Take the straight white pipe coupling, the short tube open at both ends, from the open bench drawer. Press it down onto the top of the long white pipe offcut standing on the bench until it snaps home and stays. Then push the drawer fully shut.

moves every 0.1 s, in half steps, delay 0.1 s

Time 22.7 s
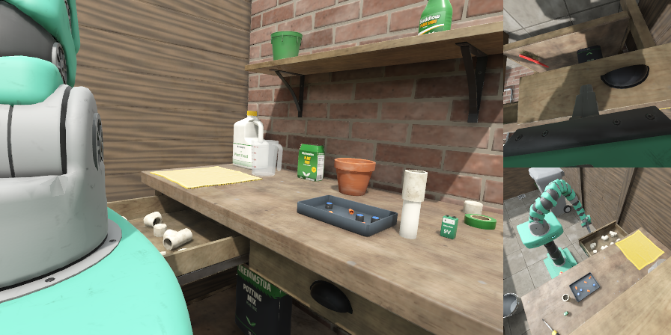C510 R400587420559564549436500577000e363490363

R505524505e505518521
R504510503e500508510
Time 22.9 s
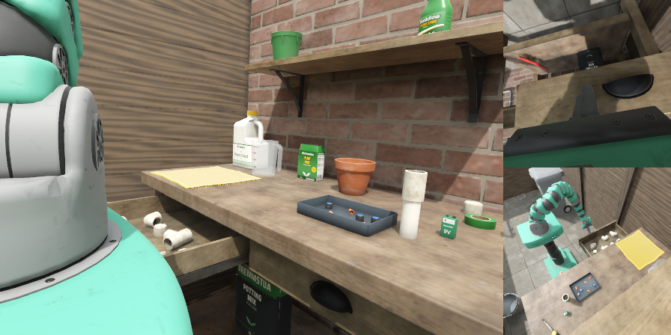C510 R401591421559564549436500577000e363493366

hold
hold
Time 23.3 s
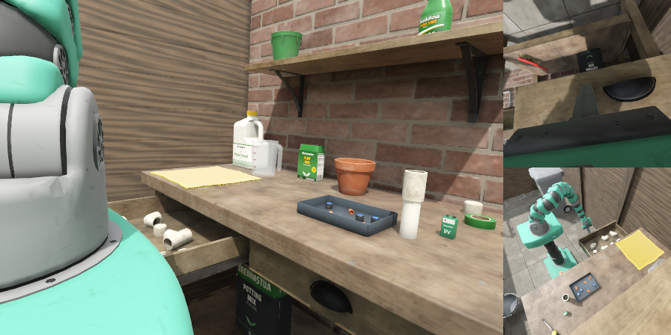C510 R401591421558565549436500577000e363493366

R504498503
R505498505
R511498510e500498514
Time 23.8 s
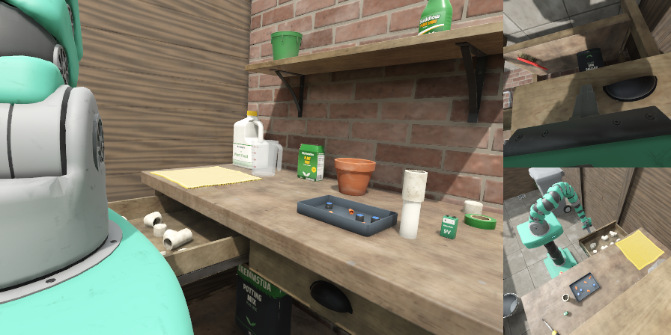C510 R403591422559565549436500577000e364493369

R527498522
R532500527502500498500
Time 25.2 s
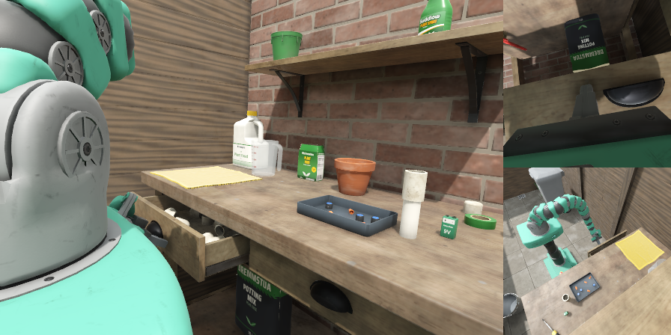C510 R444594457566550556436500577000e401505403

R573506560505500493500
R573506560505500493500
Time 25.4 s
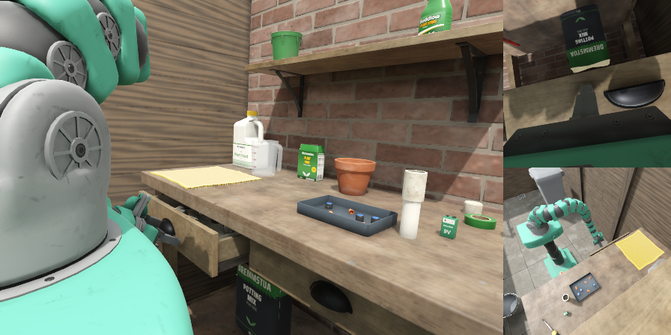C510 R451595464568547557436500577000e409508408

R568506555505500495500
R558506546505500495500
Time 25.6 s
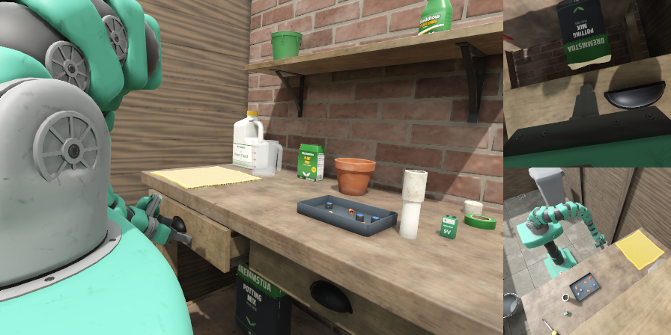C510 R459596470569544558436500577000e417511412

R545504534
R527504519502500498500
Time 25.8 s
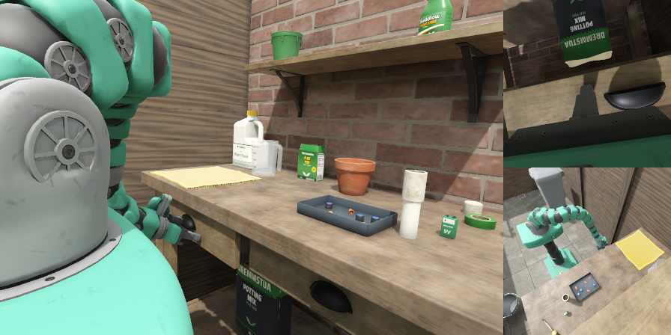C510 R464596474570542558436500577000e422513414

R515500510
hold
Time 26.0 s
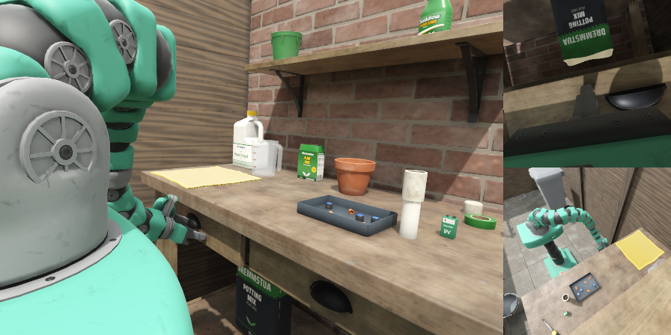C510 R466597475570541559436500577000e424514414

hold
hold
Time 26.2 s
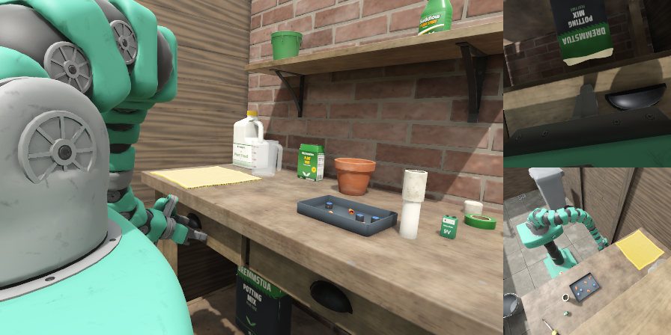C510 R466597475570541559436500576000e424514414

R507500505
R509500506
R511500508
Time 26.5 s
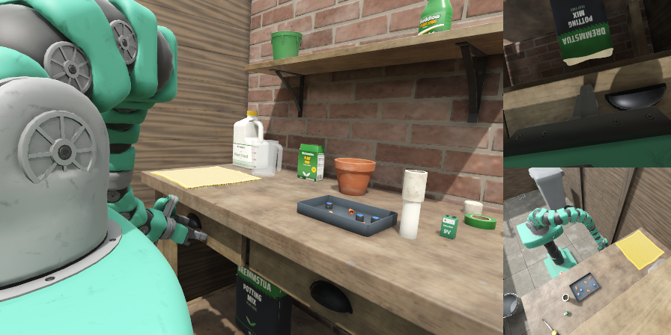C510 R466597476570541559436500576000e424514415

R511500508
R511500508
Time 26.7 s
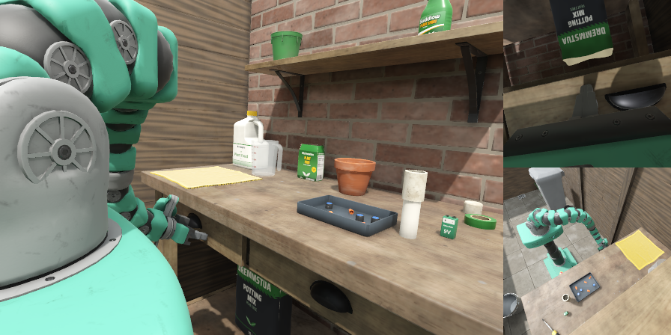C510 R467597476570541559436500576000e425514415

R511500508
R511500508
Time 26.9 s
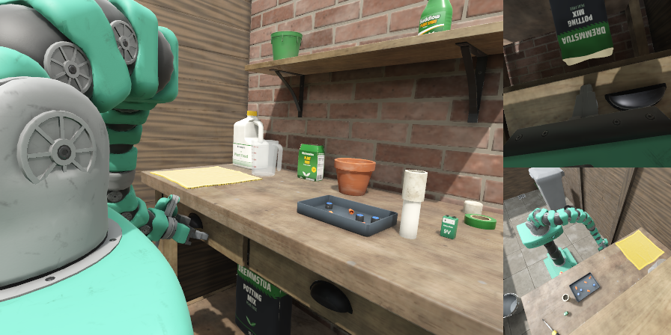C510 R467597476570541559436500576000e425514415

R511500508
R511500508
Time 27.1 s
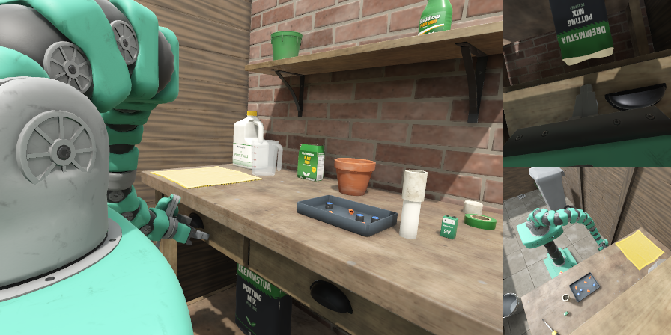C510 R468597477570541559436500576000e426514415

R511500508
R511500508
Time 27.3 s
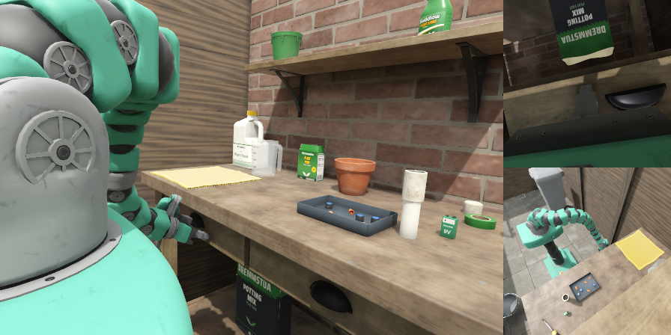C510 R468597477570541559436500576000e426514416

R511500508
R513500508
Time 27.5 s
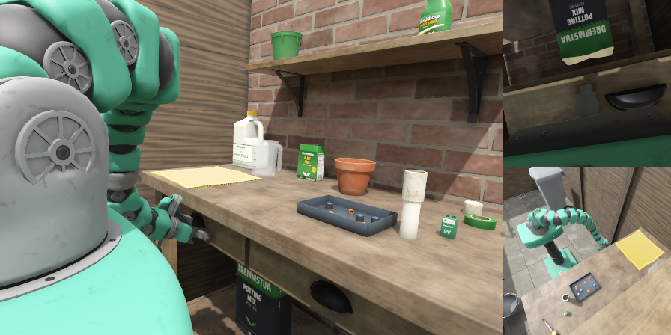C510 R468597478570541559436500576000e427514416

R500498500
R500500500
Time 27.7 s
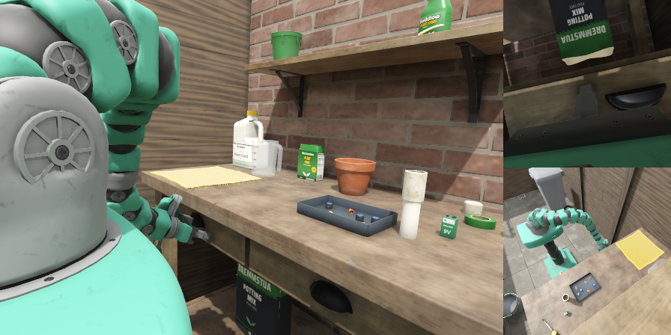C510 R468596478570541559436500577000e426514416

hold
hold
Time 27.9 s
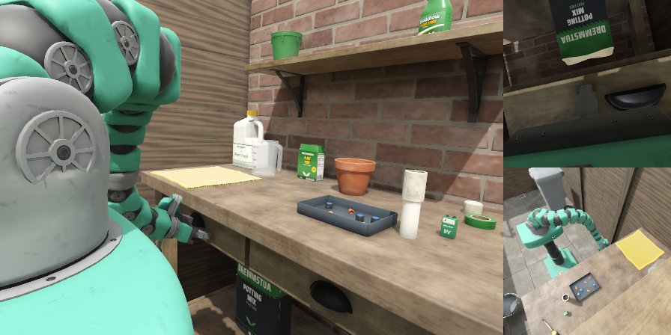C510 R468597478570541559436500577000e426514416

R502498500
hold
R502498500500500500510
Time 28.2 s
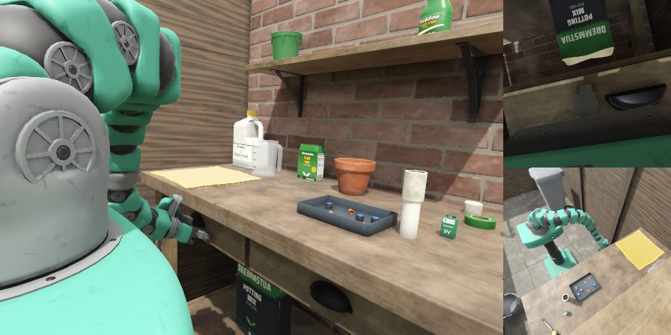C510 R468597478570541559436500577000e427514416

R498498498500500500507
R495496493500500502523
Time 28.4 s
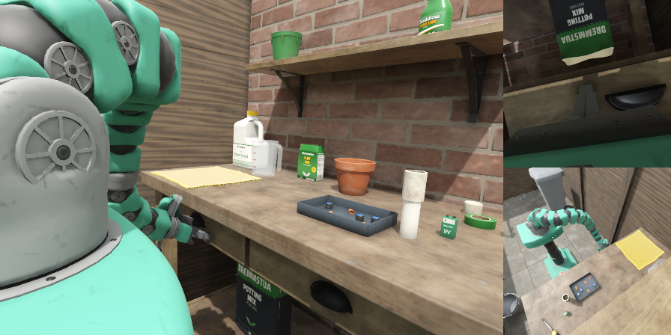C510 R468597477570541559436500577010e426514416

R480494483498500502500
R464492470497500504540
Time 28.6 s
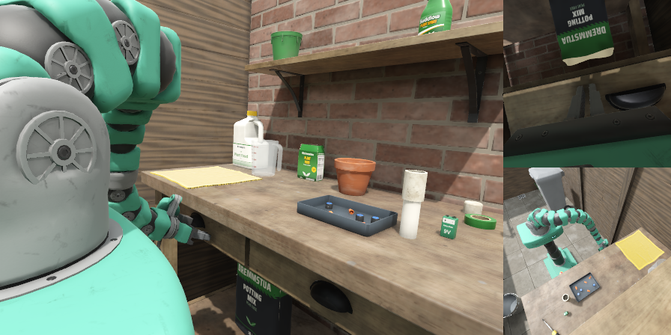C510 R467596476570542558436500577010e425513415

R446490459495500505540
R439488448493500507540
